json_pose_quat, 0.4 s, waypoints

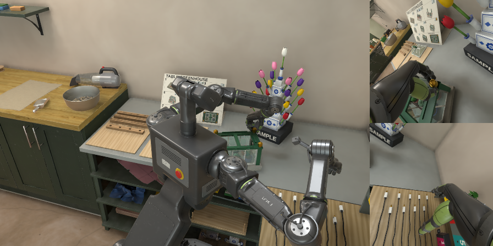R 334 -420 254, 0 0 -100, 100 0 0, 96, tips 15 -12 123, 21 106 124, 4 106 125, -13 107 122, -28 104 102. L 538 33 168, 0 0 -100, 4 -100 0, 20, tips 15 -29 124, 24 -64 125, 6 -63 125, -10 -41 66, -22 -39 60. Base. Camera -652 -740 1065, 57 63 -53, 74 -67 -1
{"right": {"position": [0.334, -0.420, 0.254], "rotation": [0.001, -0.707, -0.707, 0.000], "gripper": 0.096, "thumb": [0.015, -0.012, 0.123], "index": [0.021, 0.106, 0.124], "middle": [0.004, 0.106, 0.125], "ring": [-0.013, 0.107, 0.122], "little": [-0.028, 0.104, 0.102]}, "left": {"position": [0.538, 0.033, 0.168], "rotation": [0.001, -1.000, -0.020, -0.002], "gripper": 0.020, "thumb": [0.015, -0.029, 0.124], "index": [0.024, -0.064, 0.125], "middle": [0.006, -0.063, 0.125], "ring": [-0.010, -0.041, 0.066], "little": [-0.022, -0.039, 0.060]}, "base": [0.000, 0.000, 0.000]}

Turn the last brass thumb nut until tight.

{"right": {"position": [0.333, -0.419, 0.254], "rotation": [0.001, -0.707, -0.707, 0.001]}, "left": {"position": [0.538, 0.034, 0.168], "rotation": [0.000, -0.919, 0.395, -0.001], "gripper": 0.003, "thumb": [0.015, -0.035, 0.123], "index": [0.024, -0.061, 0.124], "middle": [0.006, -0.060, 0.124], "ring": [-0.010, -0.041, 0.062], "little": [-0.021, -0.039, 0.057]}}
